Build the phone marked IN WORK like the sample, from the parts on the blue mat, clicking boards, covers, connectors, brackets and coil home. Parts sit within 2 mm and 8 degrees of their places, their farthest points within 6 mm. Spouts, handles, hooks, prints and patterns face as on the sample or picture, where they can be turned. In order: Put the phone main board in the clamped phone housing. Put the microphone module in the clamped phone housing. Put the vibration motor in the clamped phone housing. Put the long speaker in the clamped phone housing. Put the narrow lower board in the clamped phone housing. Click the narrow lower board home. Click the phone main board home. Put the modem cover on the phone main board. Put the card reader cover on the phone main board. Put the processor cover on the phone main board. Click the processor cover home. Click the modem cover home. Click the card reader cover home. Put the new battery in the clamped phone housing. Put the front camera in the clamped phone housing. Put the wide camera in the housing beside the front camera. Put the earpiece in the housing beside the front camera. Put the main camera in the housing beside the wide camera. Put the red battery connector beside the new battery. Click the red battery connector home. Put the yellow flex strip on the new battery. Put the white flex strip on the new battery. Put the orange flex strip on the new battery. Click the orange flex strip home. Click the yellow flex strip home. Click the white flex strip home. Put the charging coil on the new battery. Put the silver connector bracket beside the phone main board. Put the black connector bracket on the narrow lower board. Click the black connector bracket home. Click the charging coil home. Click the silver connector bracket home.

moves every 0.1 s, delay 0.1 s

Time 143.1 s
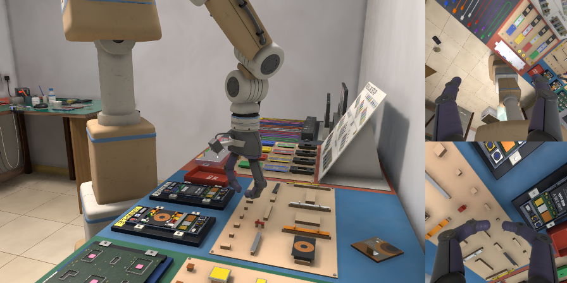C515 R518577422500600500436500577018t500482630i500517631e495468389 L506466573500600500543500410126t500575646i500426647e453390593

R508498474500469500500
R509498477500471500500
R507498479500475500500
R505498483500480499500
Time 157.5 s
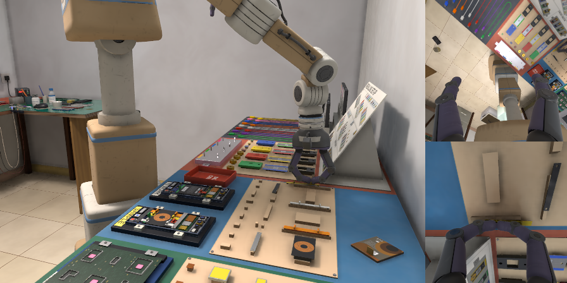C515 R564584460507600494409509540000t500493631i500508631e520483442 L506466573500600500543500410126t500575646i500426647e453390593

Rt500502498
Rt500503498
hold
hold
R498491500
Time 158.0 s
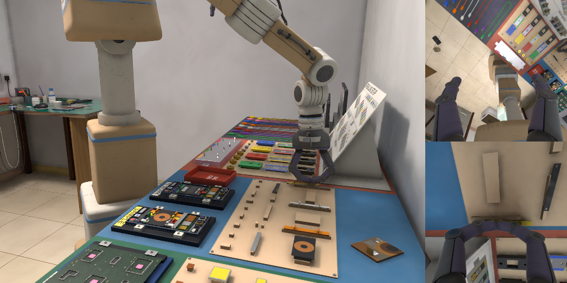C515 R564584460507600494409509540000t500492630i500507630e520483442 L506466573500600500543500410126t500575646i500426647e453390593

R495484500
R484481498
R470482496501499501500
R458488493501498502500
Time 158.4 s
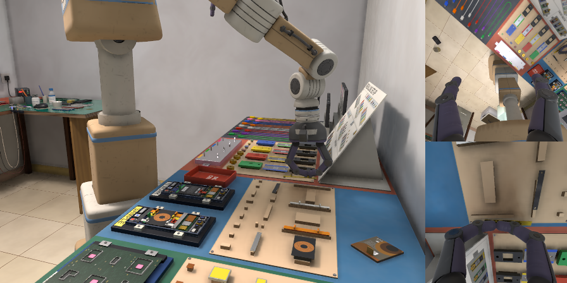C515 R558578459507600494409509540000t500492630i500507630e518482430 L506466573500600500543500410126t500575646i500426647e453390593

R450494491501498502500
R447497491501498502500
R446498491502497502500
R447499492502497502500
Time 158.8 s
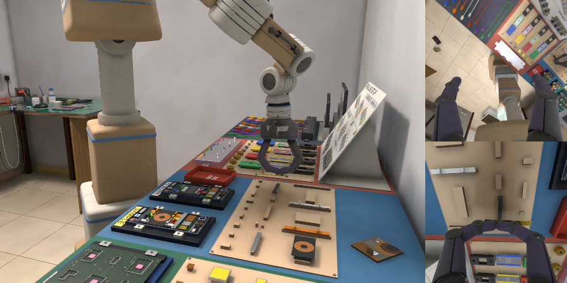C515 R537577455505600496407506536000t500492630i500507630e509483415 L506466573500600500543500410126t500575646i500426647e453390593

R447499492501498503500
R446499491501498503500
R447499491501498502500
R446499492502497502500
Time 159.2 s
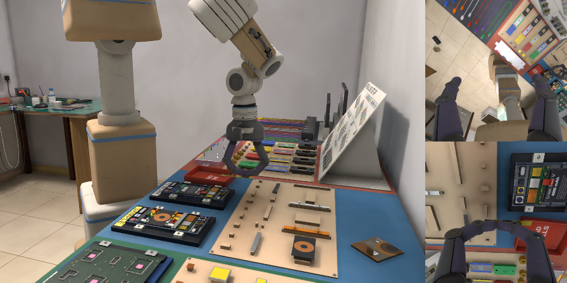C515 R514577451503600498406503534000t500492630i500507630e501482404 L506466573500600500543500410126t500575646i500426647e453390593

R449499492
R454500492501498502500
R461501494501498502500
R474505497
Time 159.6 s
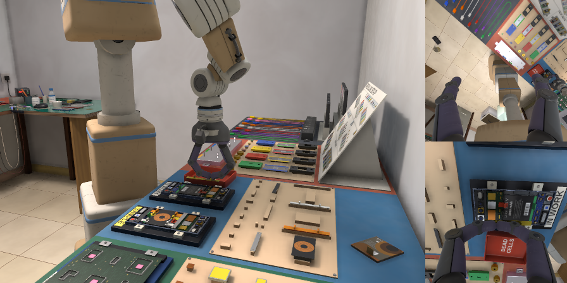C515 R495577447500600500405501530000t500492630i500507630e495481397 L506466573500600500543500410126t500575646i500426647e453390593

R487508499
R495506499
hold
hold
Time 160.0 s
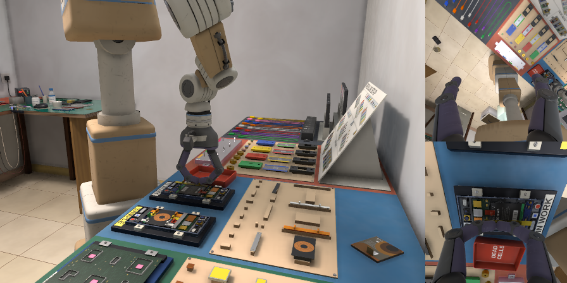C515 R492580447500600500405500530000t500492630i500507630e493482397 L506466573500600500543500410126t500575646i500426647e453390592

hold
hold
hold
R500499500
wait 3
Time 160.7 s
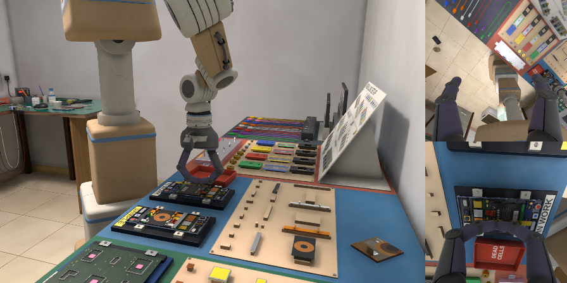C515 R492580447500600500405500530000t500492630i500507630e493481397 L506466573500600500543500410126t500575646i500426647e453390592

R499499501
R499501501
R499502501
R499503500
R499503500
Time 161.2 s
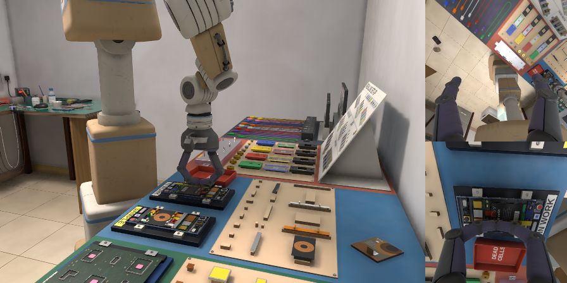C515 R492581447500600500405500530000t500492630i500507630e493482397 L506466573500600500543500410126t500575646i500426647e453390593

R499503501
R498502501
R499500500
hold
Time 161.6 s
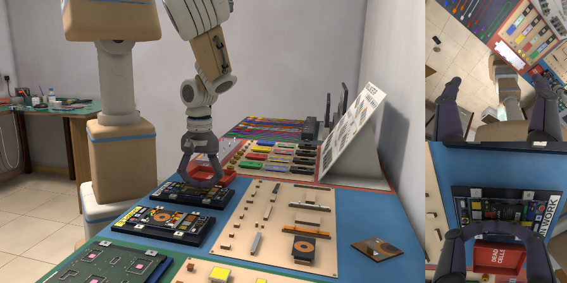C515 R492583447500600500405500530000t500492630i500507630e492483397 L506466573500600500543500410126t500575646i500426647e453390592

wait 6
Rt500502499i500496498
Rt500501500i500499500
Rt500498500i500502500
Rt500496500i500504500
Rt500495500i500505500
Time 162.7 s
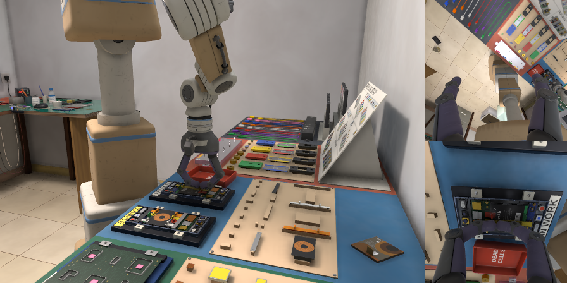C515 R492583447500600500405500530001t500491630i500509630e492483397 L506466573500600500543500410126t500575646i500426647e453390592

Rt500496500
hold
hold
R499497501
R500490500
